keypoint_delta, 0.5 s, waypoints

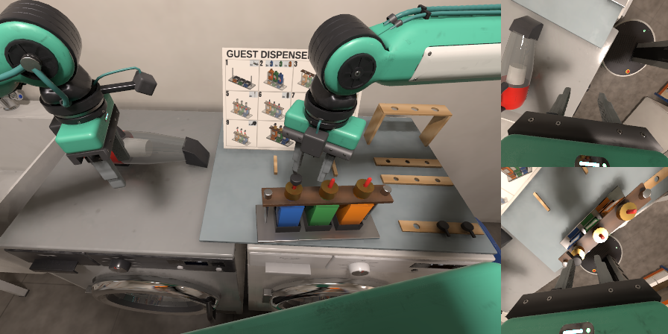R 111 334 281, 0 100 0, 86 0 -50, 38. L -232 318 271, 0 100 0, 22 0 -97, 54. Base. Camera 569, 0 76 65, 100 0 0

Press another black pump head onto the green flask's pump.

R601499497532500526469500475 L501500500500500500500500500
